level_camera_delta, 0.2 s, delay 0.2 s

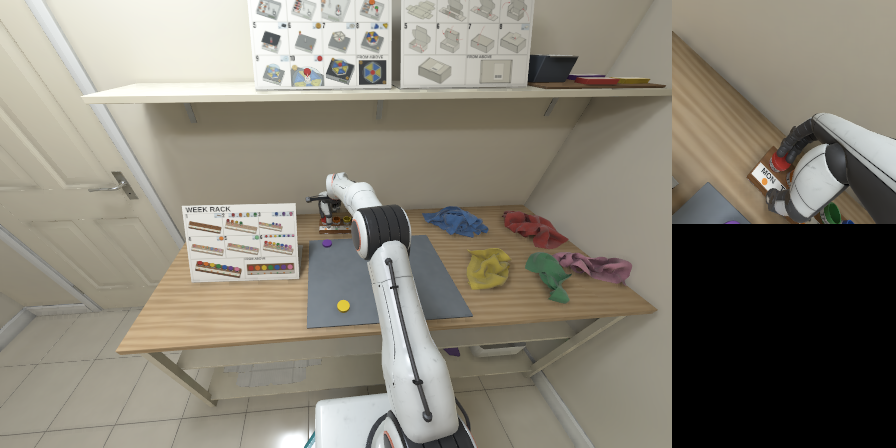R -44 660 850, 0 100 1, -24 -1 97, 57, tips 21 27 176, 34 105 178, 9 106 177, -14 58 94, -30 56 85. Base. Camera 736, 0 63 78, 100 0 0

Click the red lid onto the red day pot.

R500515499499500500501t499500500i500501500m500501500r500500500l500500500 B500500500
